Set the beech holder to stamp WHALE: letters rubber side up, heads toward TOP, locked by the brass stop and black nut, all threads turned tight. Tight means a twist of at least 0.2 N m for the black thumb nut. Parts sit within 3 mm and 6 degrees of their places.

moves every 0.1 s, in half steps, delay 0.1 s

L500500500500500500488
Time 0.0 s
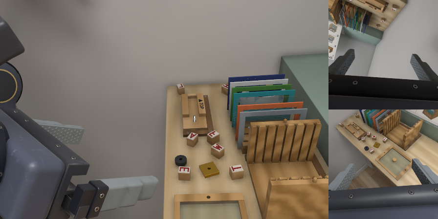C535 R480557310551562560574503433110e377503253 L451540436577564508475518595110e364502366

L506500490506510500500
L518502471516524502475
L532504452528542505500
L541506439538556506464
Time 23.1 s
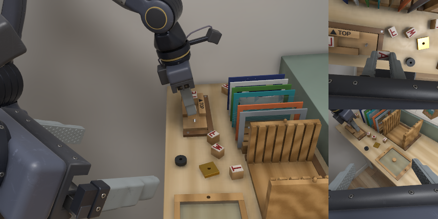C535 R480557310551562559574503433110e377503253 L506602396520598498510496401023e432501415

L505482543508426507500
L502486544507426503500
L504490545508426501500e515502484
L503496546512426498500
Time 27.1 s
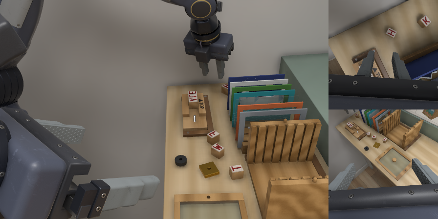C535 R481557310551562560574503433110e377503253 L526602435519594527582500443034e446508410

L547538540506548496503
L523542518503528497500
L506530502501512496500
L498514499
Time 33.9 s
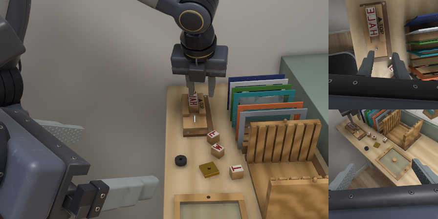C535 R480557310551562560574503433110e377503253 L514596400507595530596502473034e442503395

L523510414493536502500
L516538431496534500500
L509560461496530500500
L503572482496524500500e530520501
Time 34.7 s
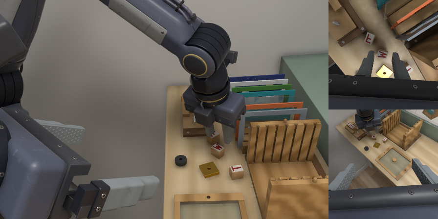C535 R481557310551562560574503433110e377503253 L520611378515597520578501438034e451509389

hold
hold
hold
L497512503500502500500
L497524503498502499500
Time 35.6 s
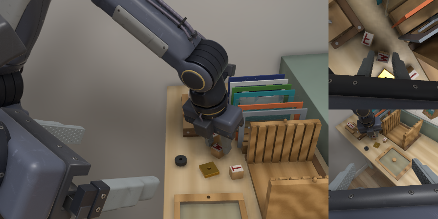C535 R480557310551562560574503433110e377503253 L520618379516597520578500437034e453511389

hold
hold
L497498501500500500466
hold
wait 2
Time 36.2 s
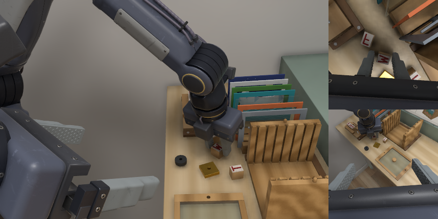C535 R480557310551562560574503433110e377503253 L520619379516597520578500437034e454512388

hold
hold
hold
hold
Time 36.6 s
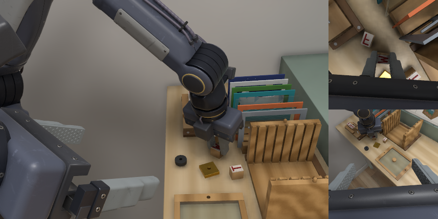C535 R480557310551562560574503433110e377503253 L520619379516597520578500437023e454512388

L498484499
L497466501500504500500
L497456507500528506500
L493456517499552513500
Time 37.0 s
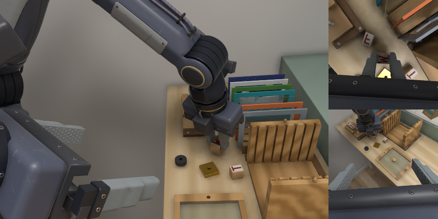C535 R480557310551562560574503433110e377503253 L520614379516597519575501434023e452511389

L491462524496566516500
L488470530496570516500
L488476536495574513500
L486482535494574510500
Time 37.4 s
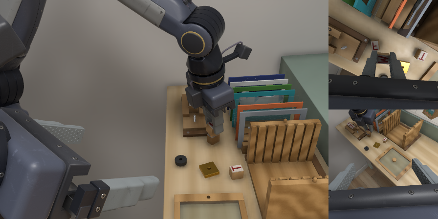C535 R480557310551562560574503433110e377503253 L518606384512599509533505406023e448508402

L487486534494574509500
L487488534495576507500
L487490534494574504500
L486492535492574503500
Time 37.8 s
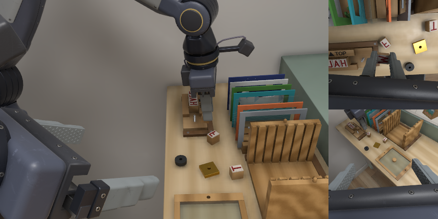C535 R480557310551562560574503433110e377503253 L515604392509600499477501403023e445509414

L485494537491574501500
L488496536490574498500
L485496537488576497500
L485498537489574496500
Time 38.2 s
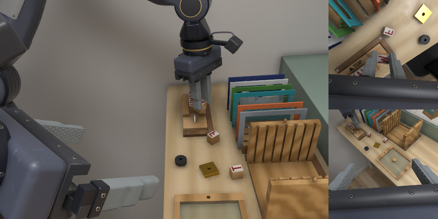C535 R480557310551562560574503433110e377503253 L512603400505599487428494431023e442511424

L487502540488576491500
L485506537487574490500
L488512532488562491500
L491516524491548490500
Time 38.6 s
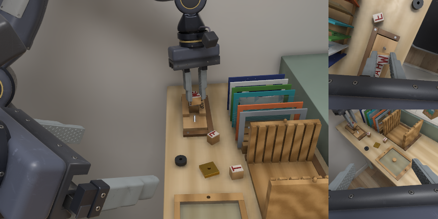C535 R480557311551562560574503433110e377503253 L510604408500597476402495480023e439515434

L492518514494530493500
L496514505497514497500
L498508499500506500500
Le502506505
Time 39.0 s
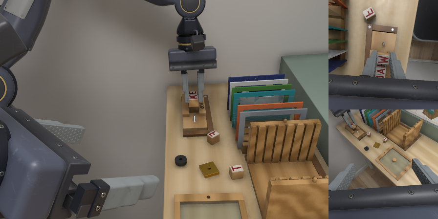C535 R480557311551562559574503433110e377503253 L509607411499596473400499500023e439518438

hold
hold
L499512497
L499524497501502498500
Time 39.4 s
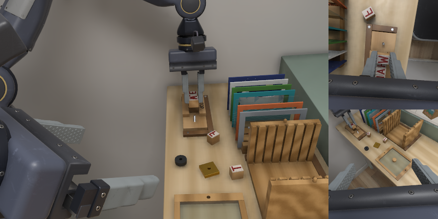C535 R480557311551562559574503433110e377503253 L509608411499596473400499500023e439519439

L499524497
L498518499
L498516499
L497514501
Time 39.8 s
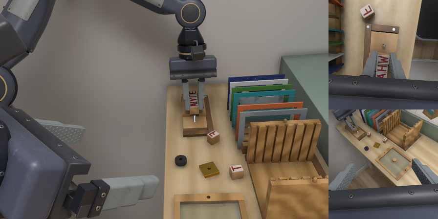C535 R480557311551562559574503433110e377503253 L509613410499596473400499501023e441520440

L499508504
L498502506
hold
L499498502
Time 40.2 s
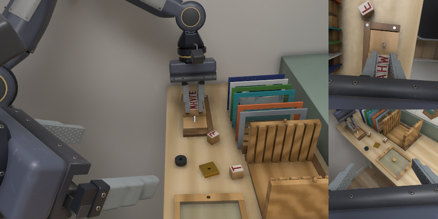C535 R480557311551562559574503433110e377503253 L509615411499596473400499501023e441521440

hold
hold
L497498501500500500511
hold
hold
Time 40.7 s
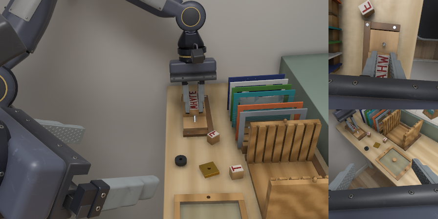C535 R480557310551562559574503433110e377503253 L509615411499596473400499501024e441521440

hold
L499494497
L500474496501504496500
L501454487503512493500
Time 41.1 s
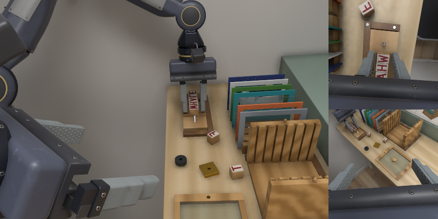C535 R480557311551562559574503433110e377503253 L509614411499596473400500501034e441521440

L502454458511530483500
L507466428519550473504
L507478417525560469500
L508488419526560472508
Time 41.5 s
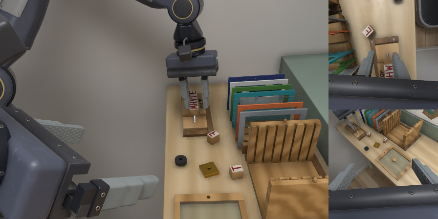C535 R480557310551562559574503433110e377503253 L510605400508598483405513530034e439515435

L508494419527562476500
L507500421528562479504
L508506419530562479500
L506512419532560485500
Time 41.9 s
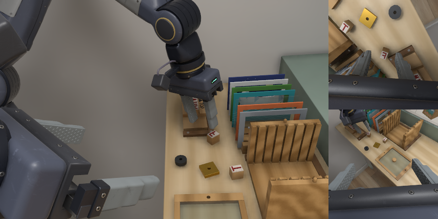C535 R481557310551562559574503433110e377503253 L512605382521598497433517573046e443513427

L506518425531554486500
L505526438528546489500
L502532462520530493500
L500532483510514497500
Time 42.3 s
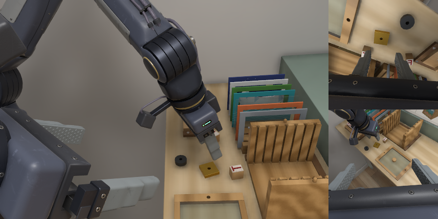C535 R480557310551562559574503433110e377503253 L514610367530595509467502594046e452514415

L499520497503504499500
hold
hold
hold
L497510501498500499500
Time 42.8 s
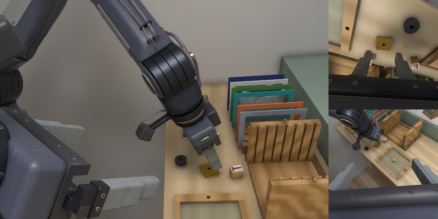C535 R480557310551562560574503433110e377503253 L514614366531594510470500595046e455516412

L499524502e514514503
L499530502
L498524499
L498518499
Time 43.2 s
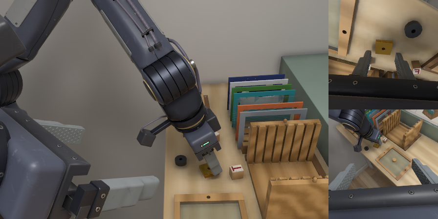C535 R481557310551562560574503433110e377503253 L514618367532594510470500595046e457518412

L497510501
L497504501
hold
hold
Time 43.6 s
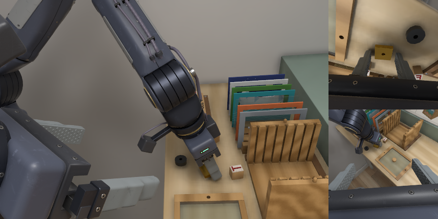C535 R480557310551562560574503433110e377503253 L514621366532594510470500595046e458519411

L500498500500500500460
L500498500500500500460
L497500501500500500460
hold
L497498501500500500460
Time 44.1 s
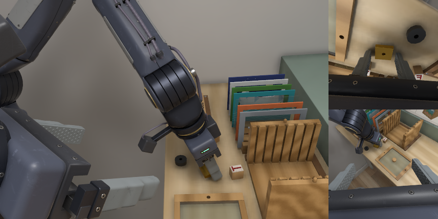C535 R480557310551562560574503433110e377503253 L514621366532594510470500595041e458519411

hold
hold
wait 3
L499470504500494500500
L497442512497484501500
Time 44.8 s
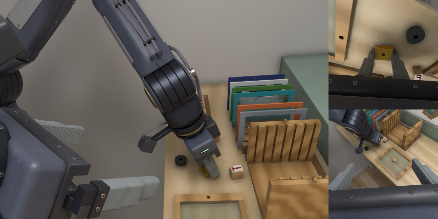C535 R480557310551562560574503433110e377503253 L514621366531594510470500595032e458519411

L492434542494458504500
L490442575493432506500
L488456590495422507500
L487472594498418506500
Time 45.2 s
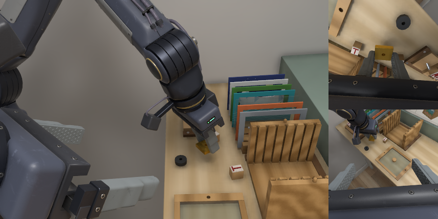C535 R480557310551562560574503433110e377503253 L513608375525596515443502582032e451513415

L487484594503418503500
L486492591506422502500
L486504585509430499500
L488514575510442497500
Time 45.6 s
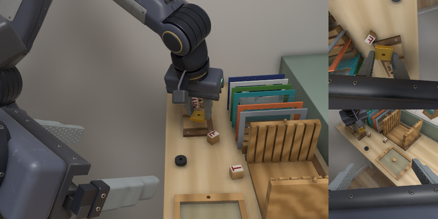C535 R480557310551562560574503433110e377503253 L510605396509596527406500533032e447511417

L492522548507462498500
L496520522504482500500
L498512506
hold
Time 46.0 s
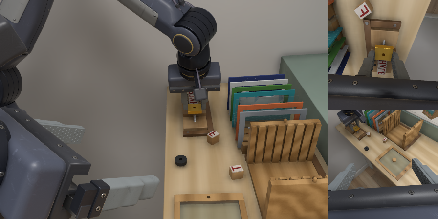C535 R480557310551562559574503433110e377503253 L509609407501594533400500502032e449512417

hold
hold
L497506501498500495500e498504510
L498514499497498492500
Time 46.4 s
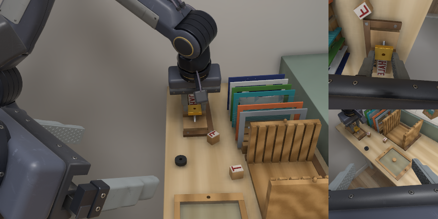C535 R480557310551562560574503433110e377503253 L509609407501594533400501502032e449513417

L498516499
L498514499501500498500
L497514501
L498514499
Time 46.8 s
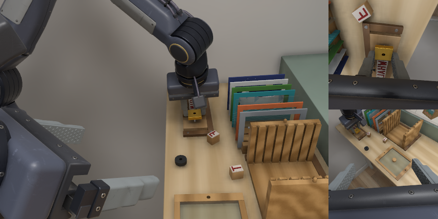C535 R480557310551562560574503433110e377503253 L509613407504594533400504502032e449513418

L500516500
L500514500
L497510501
hold
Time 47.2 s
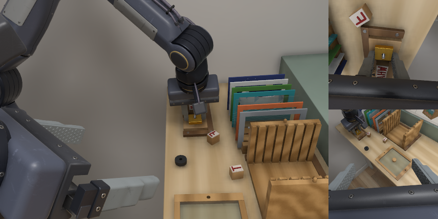C535 R480557310551562559574503433110e377503253 L509617407504594533400504502032e451515418

L497500501
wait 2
L498502499498500499512
hold
L498502499500500500500
hold
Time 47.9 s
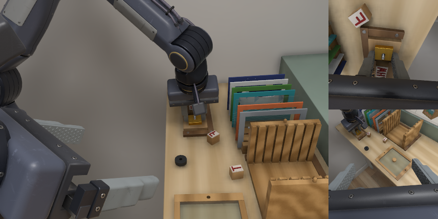C535 R480557310551562560574503433110e377503253 L509617407504594532400504502032e451515418

hold
hold
hold
hold
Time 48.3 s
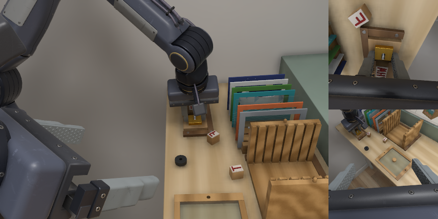C535 R480557310551562560574503433110e377503253 L509617407504594533400504502038e451515418

hold
hold
L499484502
L499460502
L492448486497514501500
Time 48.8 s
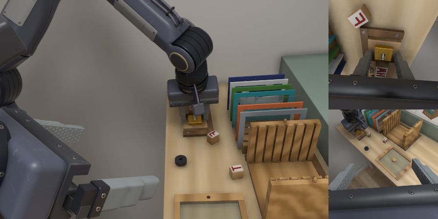C535 R481557310551562560574503433110e377503253 L509616407504594533400504502044e451515418

L485450462495538502500
L481464445496556505500
L480478436496564505500
L481490434496568505497
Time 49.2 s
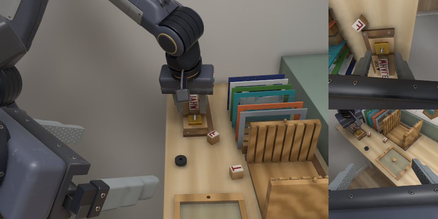C535 R480557310551562560574503433110e377503253 L506606400510595528404502526044e444510419

L479498438497568503500
L479502438498566499500
L477506437501566498500
L478512440503562497500
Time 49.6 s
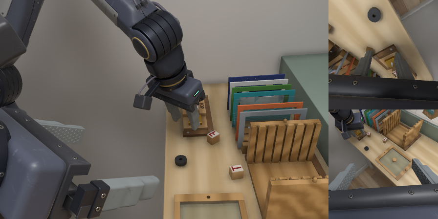C535 R480557310551562560574503433110e377503253 L502606385520596519430501571041e441508419

L481518445503554497500
L486524460501540496500
L491530479501524498500
L496524494500510500497
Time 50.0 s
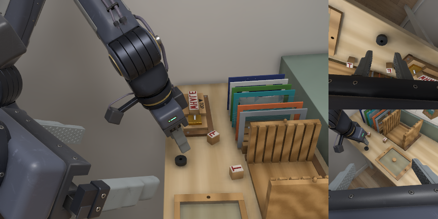C535 R481557310551562560574503433110e377503253 L499610374529595511464500593041e443508417

L496510499500504500497
L497502501500500500497
L497498501500498500497
hold
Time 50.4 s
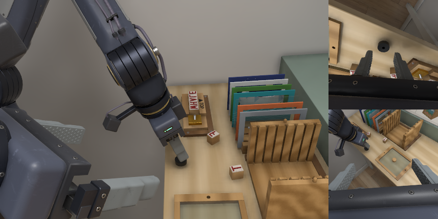C535 R480557310551562560574503433110e377503253 L498613373529595510469500595038e444509417

hold
hold
L500512500499502497500
L500524500
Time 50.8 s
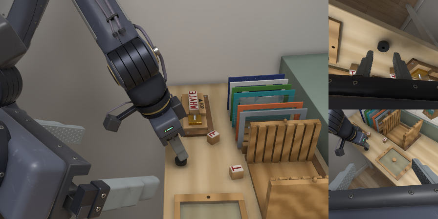C535 R480557310551562560574503433110e377503253 L498613373529595510468500595038e444509417

L499530502
L497526501
L497518501e514512501
L498510499
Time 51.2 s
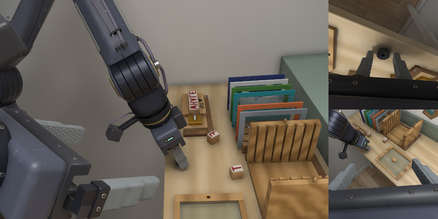C535 R481557310551562560574503433110e377503253 L498619373530595509469500595038e448511416

hold
hold
hold
L499498502500500500462
hold
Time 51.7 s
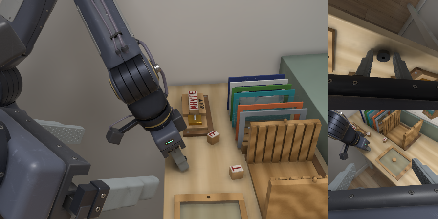C535 R480557310551562560574503433110e377503253 L498621373530595509469500595038e449513416

hold
L498500499
hold
hold
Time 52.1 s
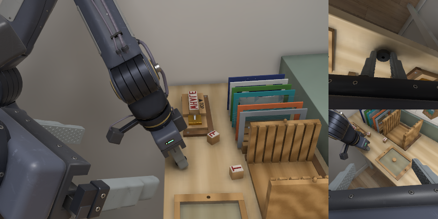C535 R480557310551562560574503433110e377503253 L498621373530595509469500595025e449513416

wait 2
L499472502499494502500
L500446506497484501500
L505440526494460504500
L513446544493436508500
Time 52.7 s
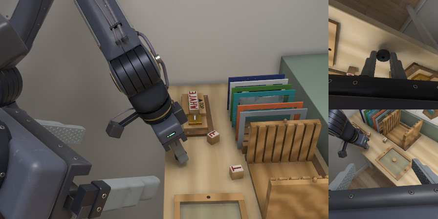C535 R481557310551562560574503433110e377503253 L499615373529595510464501593025e446510417

L517460554494426509500
L518472559497424507500
L518480559500424504500
L518486559503426503500
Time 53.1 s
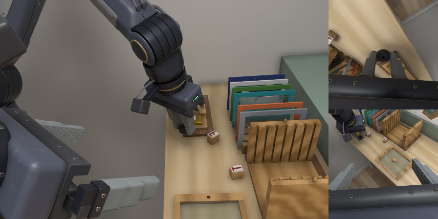C535 R481557310551562560574503433110e377503253 L502606384516597518421501561025e442508418

L519492561506426502500
L518498563506426500500
L516508558510434497500
L514516551510444497500
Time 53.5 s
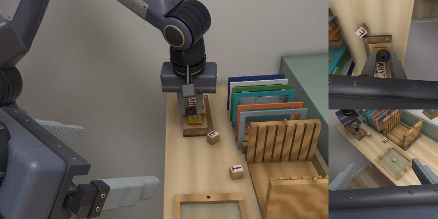C535 R481557310551562559574503433110e377503253 L507604399500596526400499502025e447511417

L509520532507462498500
L501520513504482500500
L499512504
hold
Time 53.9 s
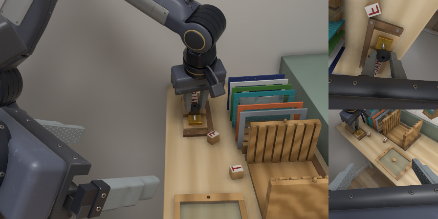C535 R481557310551562559574503433110e377503253 L509608405493595530402500478025e451514416

hold
L498506499
L497514501
L497516501
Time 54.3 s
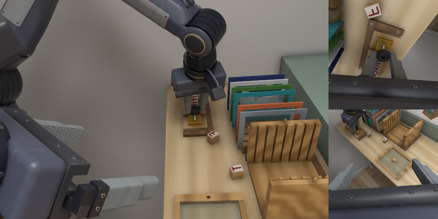C535 R480557310551562560574503433110e377503253 L509610405493595530402500478025e451514415

L500512500499502497500
L498512499499508497500
L497512501500520500500
L499506502500556500500e488496519
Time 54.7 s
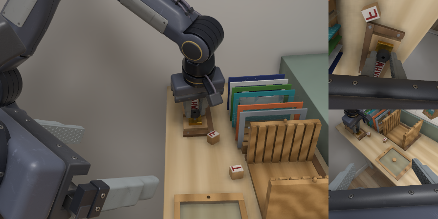C535 R480557310551562560574503433110e377503253 L509613405495595530402501483025e452515416

L500500500500584500500
L498500499500560500500
hold
hold
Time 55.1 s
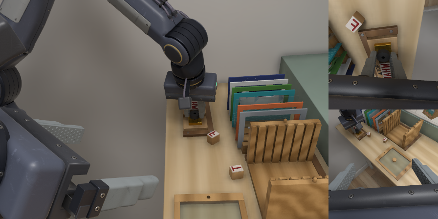C535 R480557310551562560574503433110e377503253 L509614405509595530403501526025e448513420

hold
L498500499500500500511
hold
hold
hold
